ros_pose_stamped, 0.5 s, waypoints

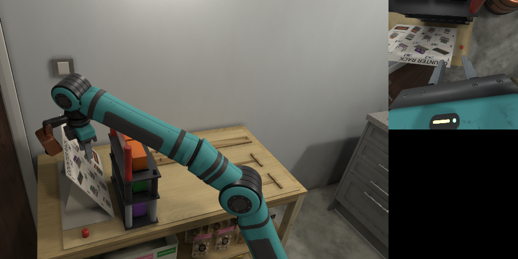R 432 678 372, 13 -7 -99, -91 -41 -9, 39. Camera -411 613 985, 80 -28 -53, -26 -96 10
pose: {position: {x: 0.4319, y: 0.6777, z: 0.3715}, orientation: {x: -0.837, y: 0.543, z: -0.074, w: 0.003}}
gripper: {position: 0.0394}

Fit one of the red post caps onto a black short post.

pose: {position: {x: 0.4148, y: 0.6935, z: 0.3375}, orientation: {x: -0.901, y: 0.419, z: -0.105, w: -0.038}}
gripper: {position: 0.0424}
